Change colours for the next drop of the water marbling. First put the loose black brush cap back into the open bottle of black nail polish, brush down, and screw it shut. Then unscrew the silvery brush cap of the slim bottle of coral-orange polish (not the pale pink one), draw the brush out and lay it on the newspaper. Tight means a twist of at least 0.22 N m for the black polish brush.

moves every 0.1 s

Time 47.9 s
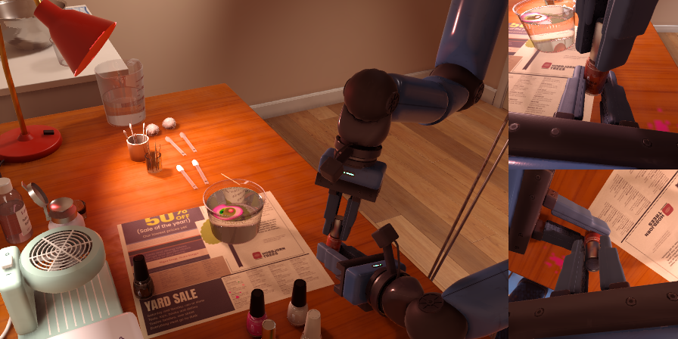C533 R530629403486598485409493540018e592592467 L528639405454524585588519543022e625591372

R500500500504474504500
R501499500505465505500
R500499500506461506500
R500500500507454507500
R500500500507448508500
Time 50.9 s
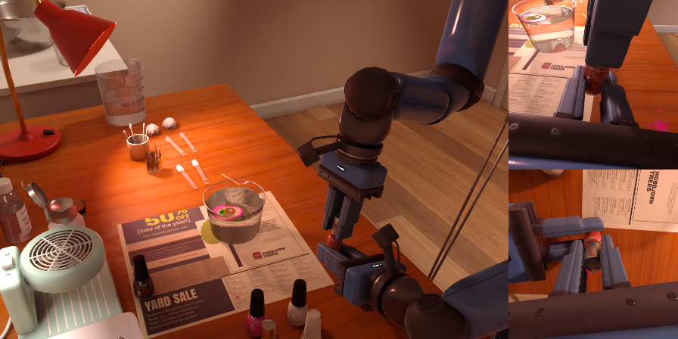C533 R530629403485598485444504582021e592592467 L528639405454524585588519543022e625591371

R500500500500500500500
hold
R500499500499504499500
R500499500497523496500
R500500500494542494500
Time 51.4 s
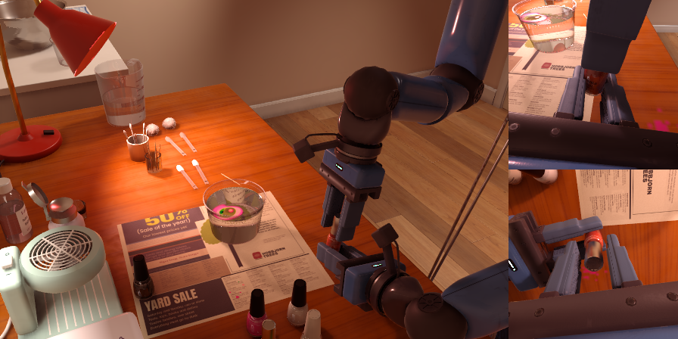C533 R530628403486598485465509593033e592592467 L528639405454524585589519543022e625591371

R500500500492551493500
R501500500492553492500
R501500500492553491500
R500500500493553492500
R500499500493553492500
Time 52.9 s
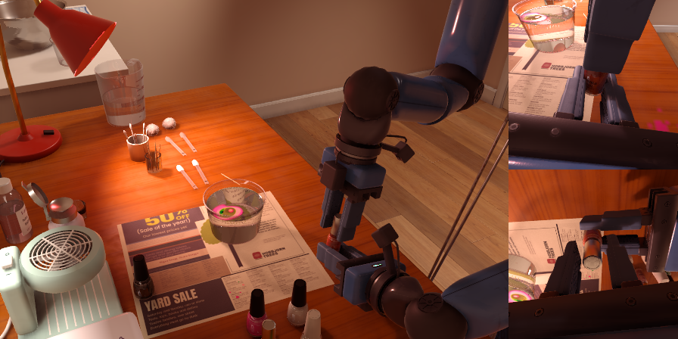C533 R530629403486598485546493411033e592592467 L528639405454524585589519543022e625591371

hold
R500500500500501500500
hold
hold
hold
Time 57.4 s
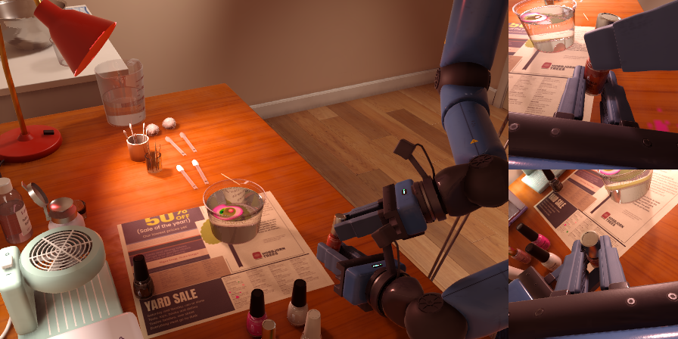C533 R531627403413547511521517596018e598593475 L528639405454524585588519543022e625591371

R500499500501493501500
R500499500502486502500
R500498501502480503500
R500497501503476504500
R500496500504473505500
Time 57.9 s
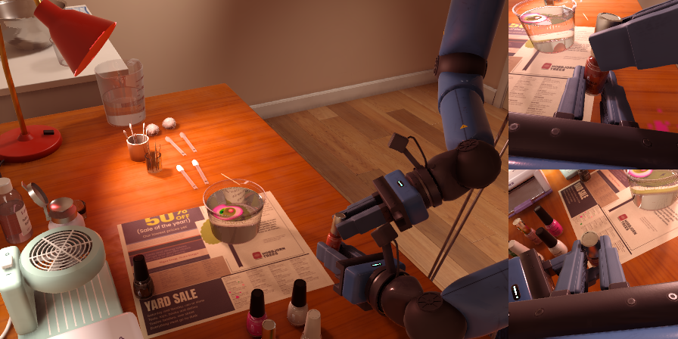C533 R530627404411544487492514599018e602591489 L527638405454524585589519542022e625591371

R500496500504472505500
R501496500504472504500
R501497500504474504500
R501498500502484503500
hold
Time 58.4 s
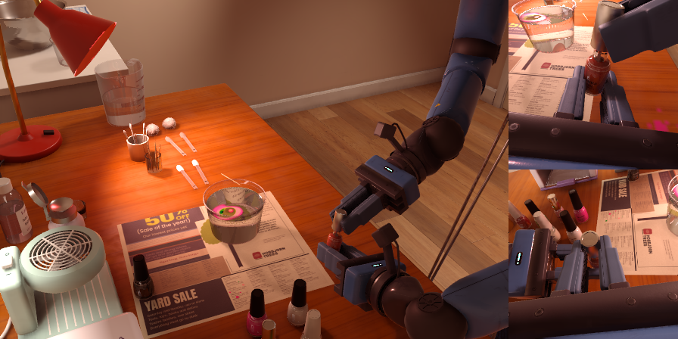C533 R531625404423540451448505585018e613587502 L528639405454524585589519543022e625591371

R500500500
R500500500
hold
hold
R501494501
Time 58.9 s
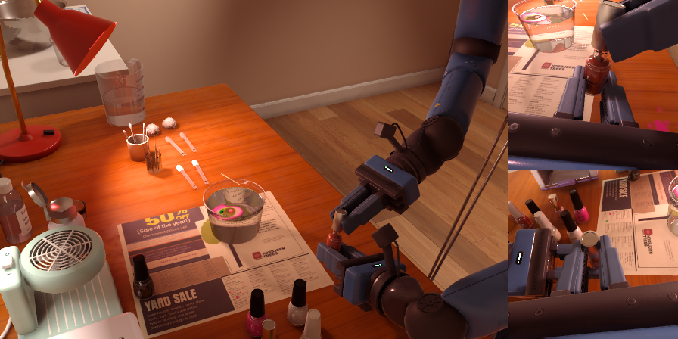C533 R531624404423540450448505585018e613587502 L528639405454524585589519543022e625591371

R502488502
R503481503
R503477504
R503477503
R503479503499500500500
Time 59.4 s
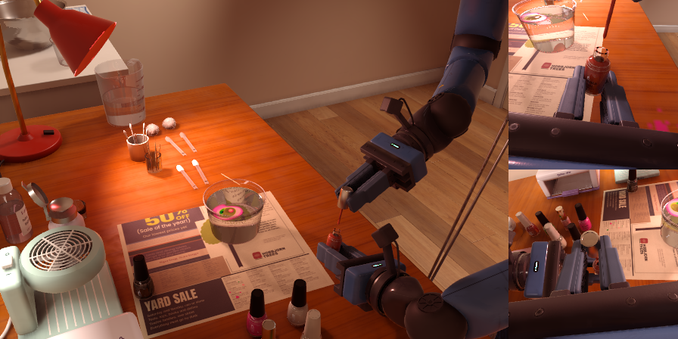C533 R532615405423540450448505585018e614585505 L528639405454524585589519543022e625591371

R502482503496503497500
R500486503492506493500
R496495503485512485500
R493504503478517478500
R492507503475520475500
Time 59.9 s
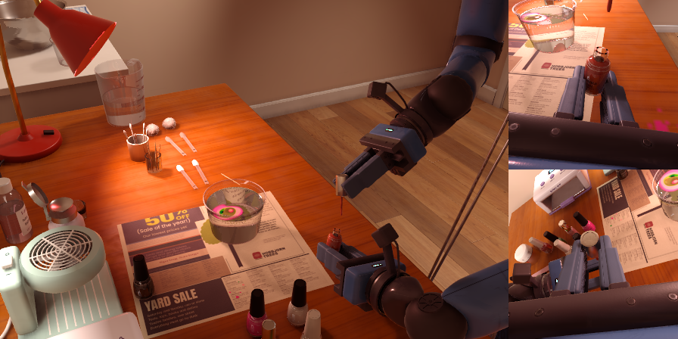C533 R531610407424546454468535588018e615586504 L528639405454524585589519543022e625591371

R493507503474520474500
R493507502474520474500
R493507502474520475500
R493507502474520475500
R494507502474520474500
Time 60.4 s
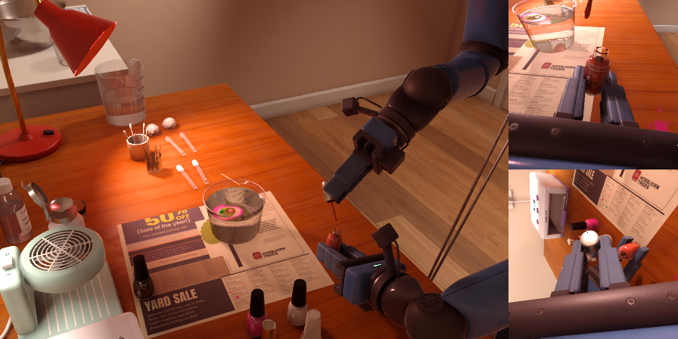C533 R527615408434559455532578554018e616588497 L528639405454524585589519543022e625591371

R494507501475521474500
R493507502476522474500
R492507503479524475500
R491508503482527474500
R490509503483528474500
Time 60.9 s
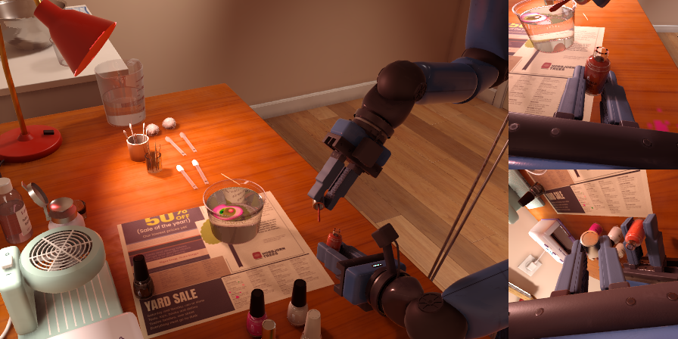C533 R522619410445571456580560495018e615590489 L528639405454524585588519543022e625591371

R491509503484528474500
R491509503484528473500
R491510503484527474500
R491516504485525476500
R489522504488521480500
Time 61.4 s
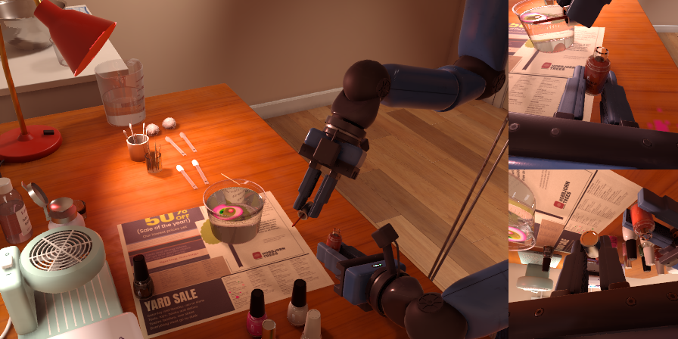C533 R518625411458581458583514445018e608592480 L528639405454524585589519543022e625591371

R489530504492513488500
R490537505497506495500
R490537505
R491534504
R494525503
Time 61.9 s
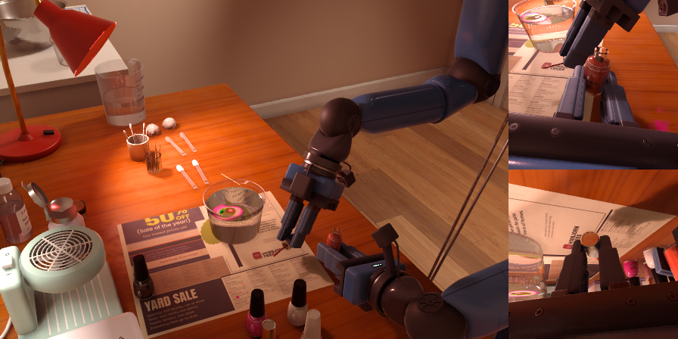C533 R512645414463582457576500435018e604592477 L528639405454524585589519543022e625591371

R498515501500500500515
R500507500
hold
hold
hold
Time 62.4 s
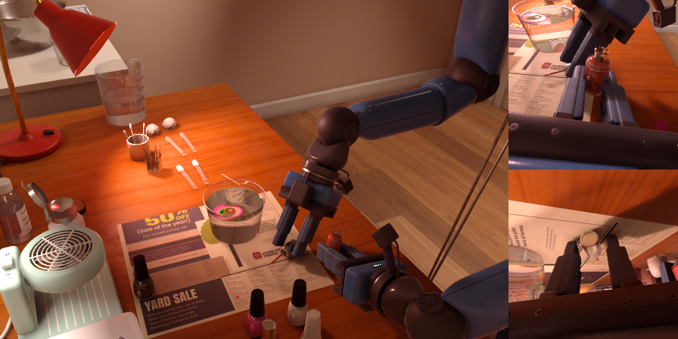C533 R511648414463582457576500435033e604593477 L528639405454524585589519543022e625591371

hold
hold
hold
hold
hold
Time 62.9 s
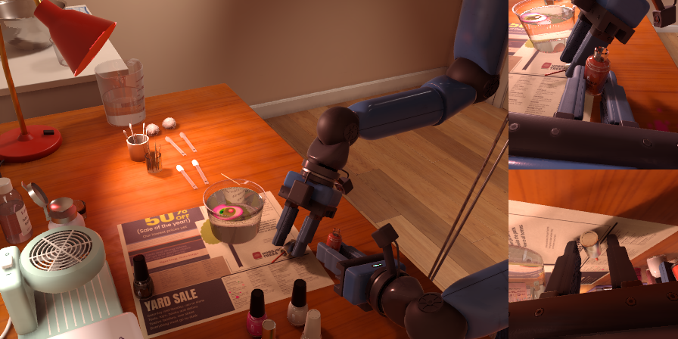C533 R511648414463582457576500435033e604593477 L528639405454524585589519543022e625591371

hold
hold
hold
hold
hold
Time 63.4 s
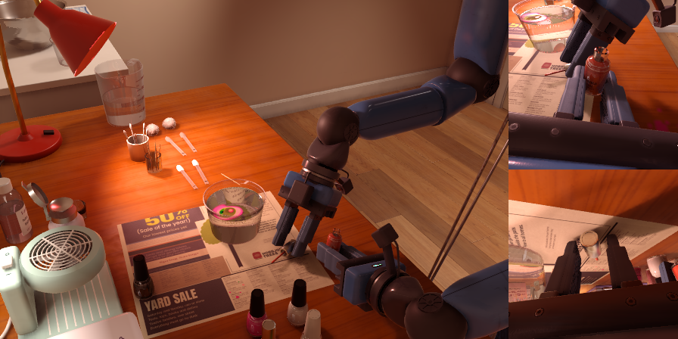C533 R511648414463582457576500435033e604593477 L528639405454524585589519543022e625591371

hold
hold
hold
hold
hold
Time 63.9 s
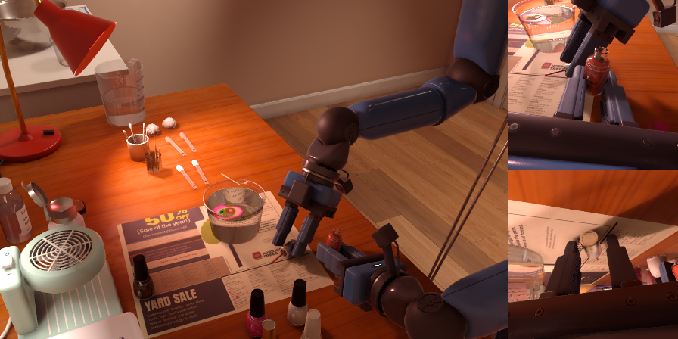C533 R511648414463582457576500435033e604593477 L528639405454524585589519543022e625591371

hold
hold
hold
hold
R501488502
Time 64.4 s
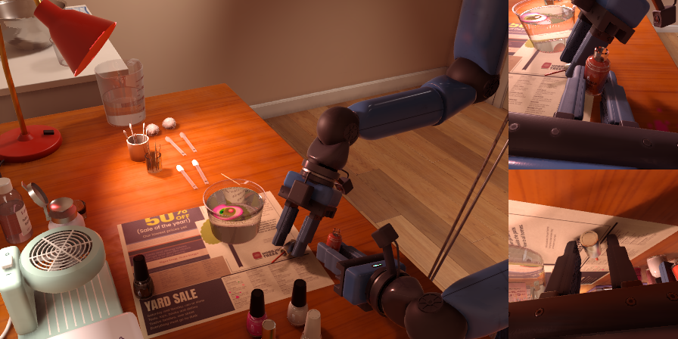C533 R511648414463582457576500435033e604593477 L528639405454524585589519543022e625591371

R502475503
R504464504
R505457505501498501500
R508458503505491506500
R510466500510483513500
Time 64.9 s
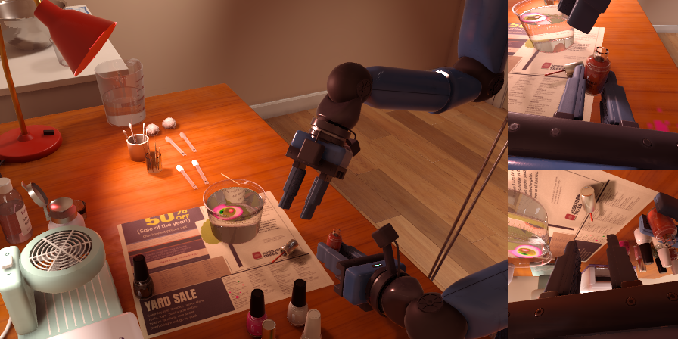C533 R514629416462582457579505439033e606592478 L528639405454524585589519543022e625591371

R511481497515475519500
R512493495519469523500
R513497493520466525500
R513498493520466525500
R513498493520466525500
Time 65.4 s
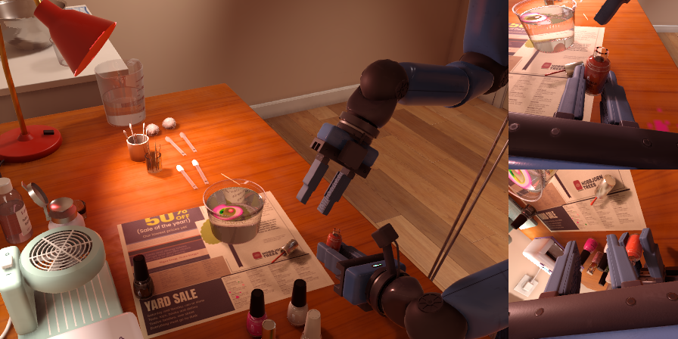C533 R521623413451577460584554500033e612591484 L528639405454524585589519543022e625591371

R513498493521467524500
R512498494523468523500
R511498494525469523500
R511498495527469523500
R511497495527470523503
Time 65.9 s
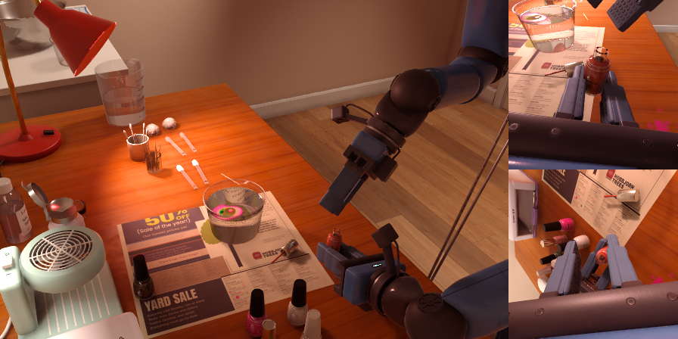C533 R527622410442572462534564569033e614589492 L528639405454524585589519543022e625591371

R511498494527471523500
R512498494528470523500
R511498494527470523500
R509500493525472522500
R500512491519480516500
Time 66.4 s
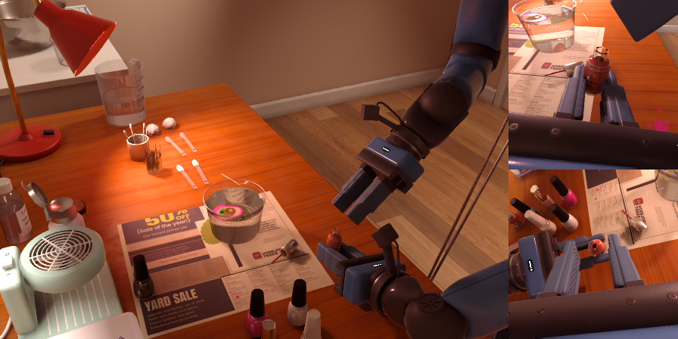C533 R533621406433564462466519592036e612588498 L528639405454524585589519543022e625591371

R489523489511489509500
R484524489504495503500
R485518491501498500481
R492510495500500500500
hold
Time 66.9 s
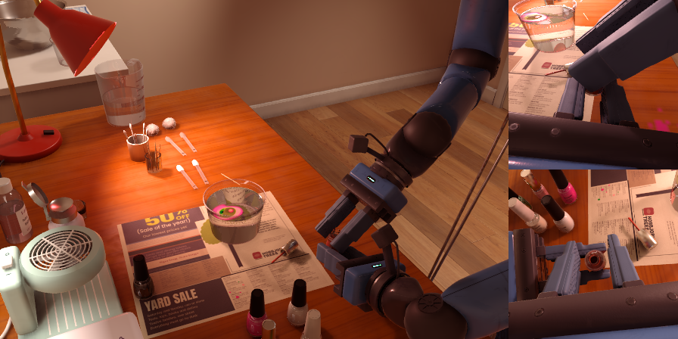C533 R527631401432562461455507589027e609590491 L527639405454524585589519543022e625591371

hold
hold
R500499500
R500499500500500500495
hold
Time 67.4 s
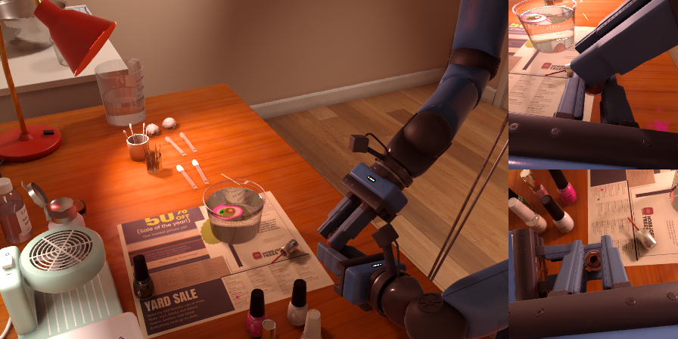C533 R527631401432562461455507589021e609590492 L528638405454524585589519543022e625591371

hold
hold
hold
hold
R501499500
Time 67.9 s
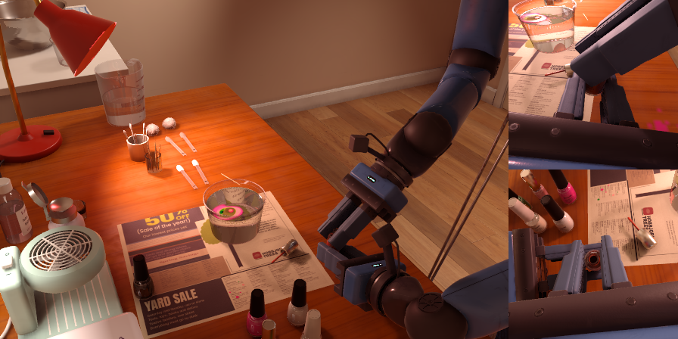C533 R527631401432562461455507589021e609590492 L528638405454524585589519543022e625591371

hold
hold
L500500500500500500522
hold
hold
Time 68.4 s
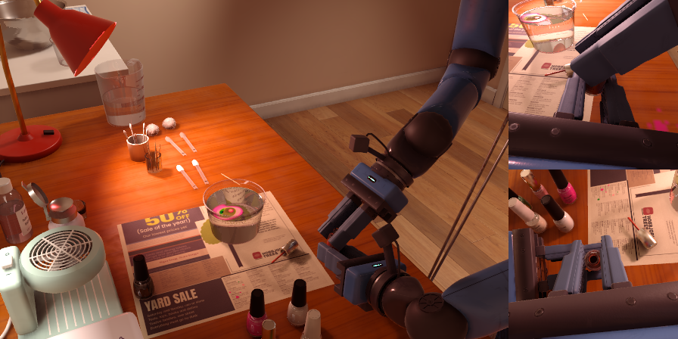C533 R527631401432562461455507589021e609590492 L528638405454524585589519543023e625591371

hold
hold
hold
R497494500 L502497497
R492483500 L505492491
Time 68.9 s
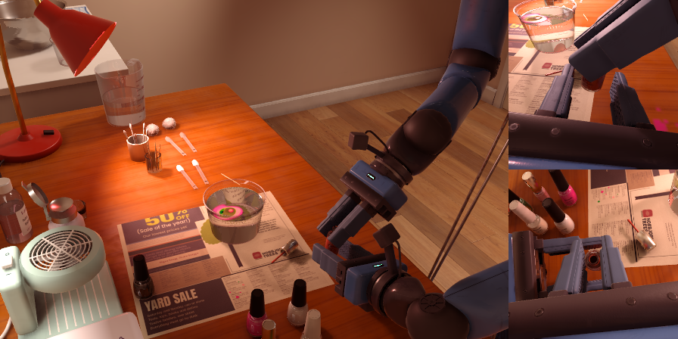C533 R526630401432562461455507589021e609590491 L528638404454524585589519543044e626591371

R482476500500504499500 L508488486
R468476500501509497500 L510486483
R458485501502514496500 L511485480
R455499502503517496500 L511484480
R456507502503518496500 L511485481
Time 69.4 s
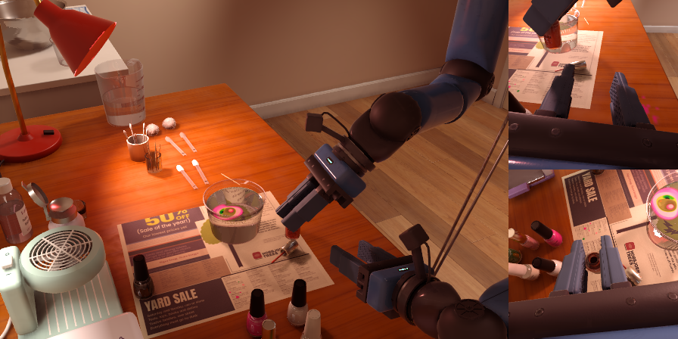C533 R506622402429568479477506597020e601593477 L534630393454524585588519543044e632592371

R458510503502518495500 L510484481
R459510503502518495500 L510485482
R459510503503518496500 L508488485
R459510503503518496500 L505492490
R459512502502518495500 L502496496
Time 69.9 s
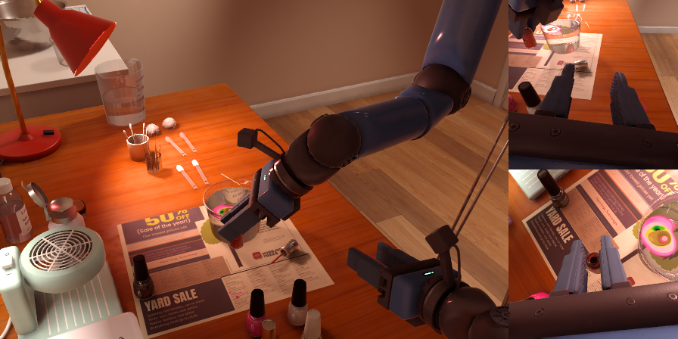C533 R485628404432573503508503600020e582590458 L538624386454524585588519543044e634592371

R463518501502515496500
R471528499501510497500
R482530498500506498500
R493523499
R500513499500500500518
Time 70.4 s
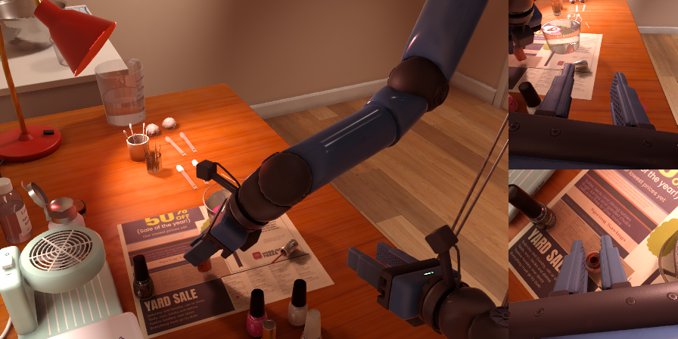C533 R471642403438577517526500597020e567583446 L538623385454524585589519543044e634592371

R501505500
hold
hold
hold
hold
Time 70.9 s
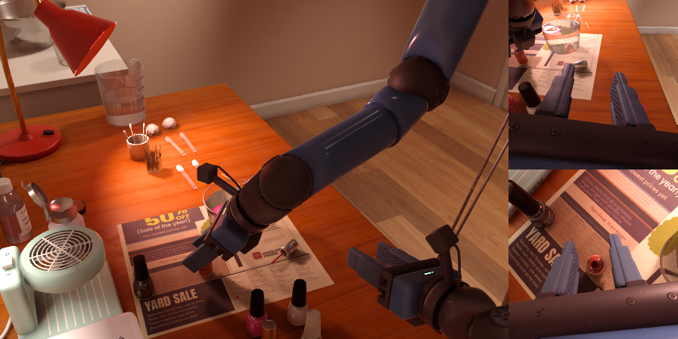C533 R471642403438577517526500597038e567583446 L538623386454524585589519543044e634592371

hold
hold
hold
R504490499
R509479498
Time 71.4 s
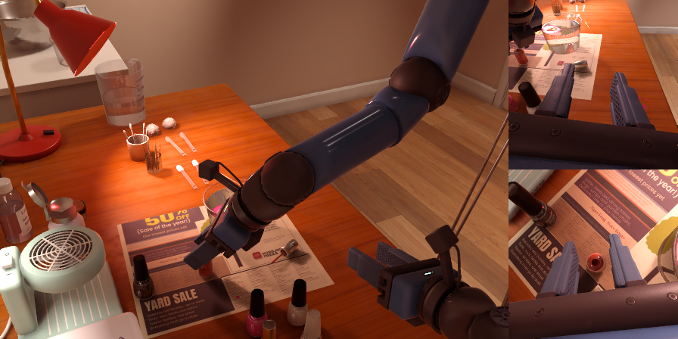C533 R473639403438577516526500597038e568583446 L538623385454524585589519543044e634592371

R515469500500498501500
R520463505500495502506
R526462513501491502500
R529465520501488503510
R530467523501486504500
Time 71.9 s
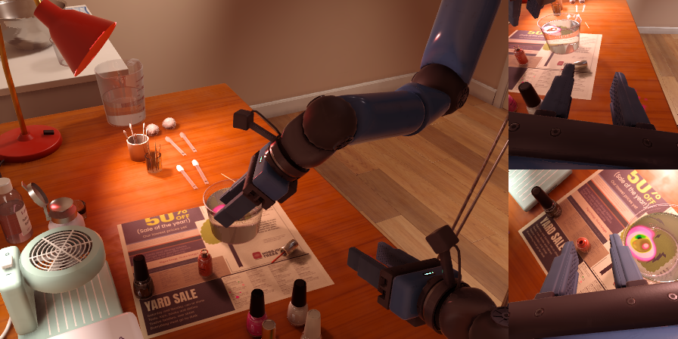C533 R486620409433574507510500599046e581590457 L538623385454524586589519543044e634592371

R529469522500486504511
R522476517500489504500
R514484512501493503500
R506492506
hold
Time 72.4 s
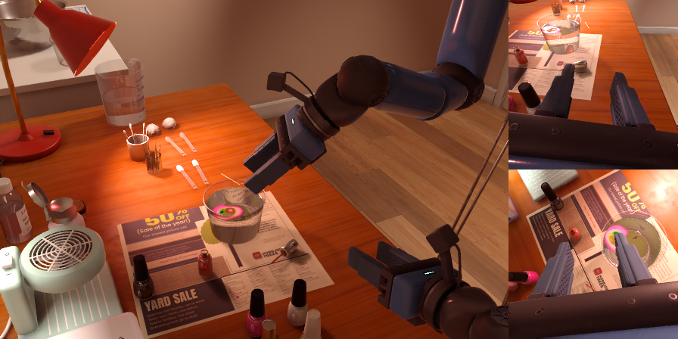C533 R495610416429571497496500600050e593592469 L538623386454524585589519543044e634592371

R500500500500500500500
hold
hold
R500500500
hold
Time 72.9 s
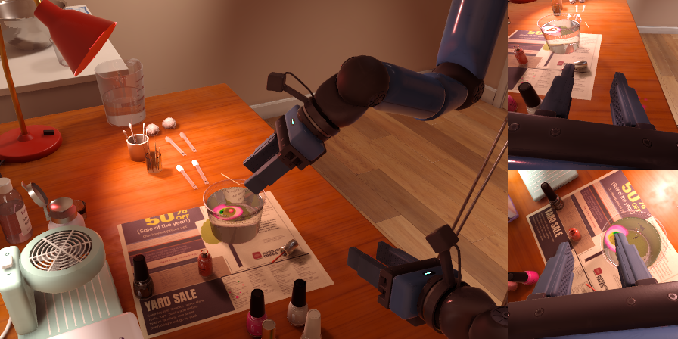C533 R495611416429571497496500600050e593592469 L538623386454524585589519543044e634592371

hold
hold
hold
hold
hold
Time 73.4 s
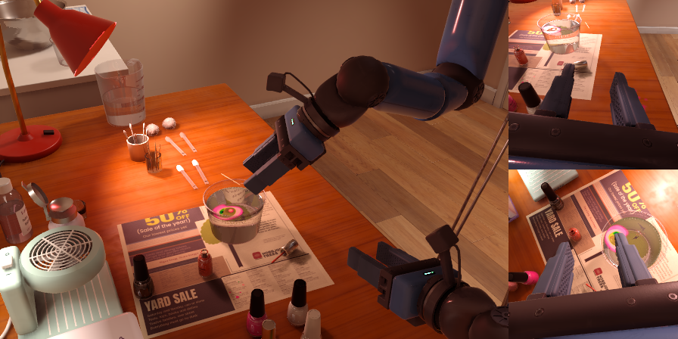C533 R495611416429571497496500600050e593592469 L538623386454524585589519543044e634592371

hold
hold
hold
hold
hold
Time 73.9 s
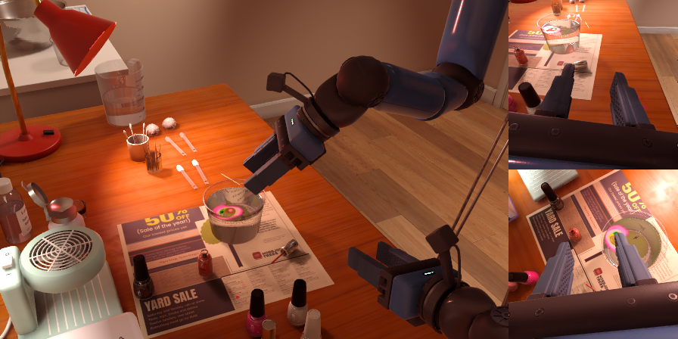C533 R495611416429571497496500600050e593592469 L538623386454524585589519543044e634592371

hold
hold
hold
hold
hold
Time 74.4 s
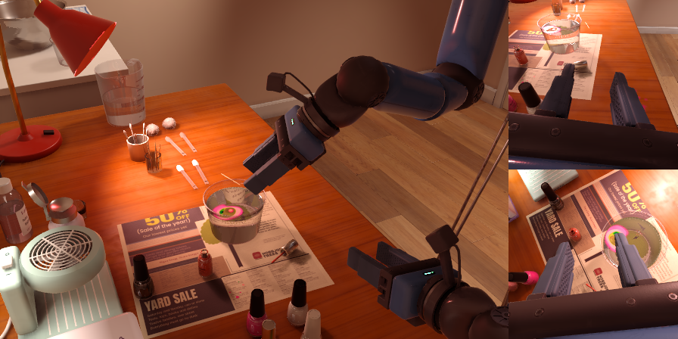C533 R495611416429571497496500600050e593592469 L538623386454524585589519543044e634592371

done
